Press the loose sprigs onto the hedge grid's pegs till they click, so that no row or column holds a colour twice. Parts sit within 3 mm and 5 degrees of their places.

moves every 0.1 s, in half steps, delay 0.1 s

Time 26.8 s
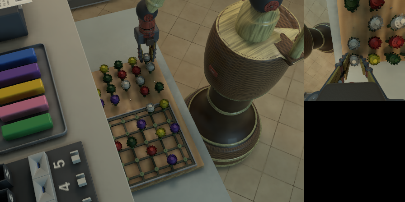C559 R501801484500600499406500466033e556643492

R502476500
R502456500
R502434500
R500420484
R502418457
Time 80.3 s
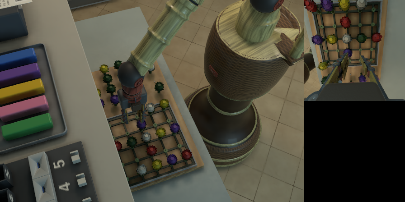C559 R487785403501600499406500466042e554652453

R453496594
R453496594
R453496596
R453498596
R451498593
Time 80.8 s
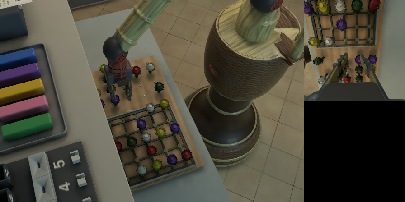C559 R475785427501600499406500466042e548650464

R451498593
R451500593
R457506586
R464512574
R475516552
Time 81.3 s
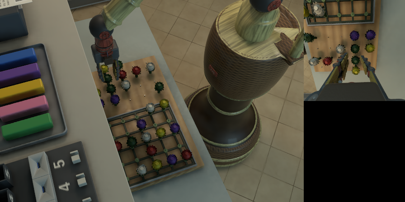C559 R462786451501600499406501466042e542652476

R490518524
R501514504
hold
hold
hold
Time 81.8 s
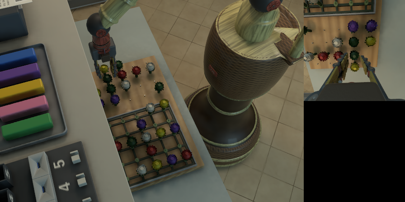C559 R460790455501600500406500466042e538655478

R502496500
hold
hold
R503498497
hold
hold
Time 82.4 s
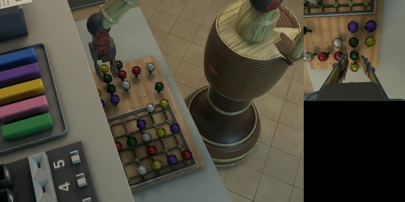C559 R460790455500600500406500466042e538655478

hold
R502508500500500500504
R504520501
R504532501
R502534500
R502530500
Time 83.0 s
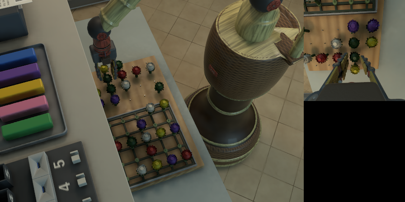C559 R460795455501600500406501466045e537657477

R502524500
R502512500500500502500
hold
hold
hold
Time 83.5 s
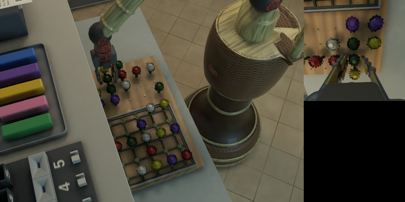C559 R460801455500600500406500466046e535660477

hold
R502496500500500500479
hold
hold
hold
hold
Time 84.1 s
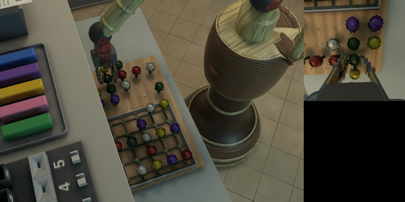C559 R460800455500600500406500466041e535660477

hold
hold
hold
hold
R502496500500500500490
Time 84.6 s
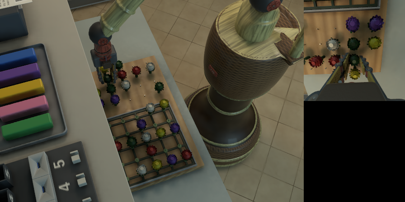C559 R460800455500600500406500466033e535660477

R502490500
R502476500
R502456500
R502434500
R505422487
R511418462
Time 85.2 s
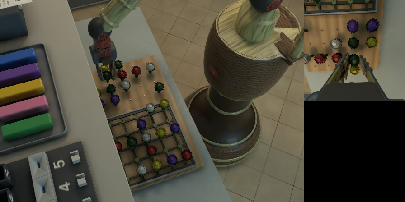C559 R460792455500600500406500466033e538655478

R518432432
R521452411
R524472401
R524484399
R526494399
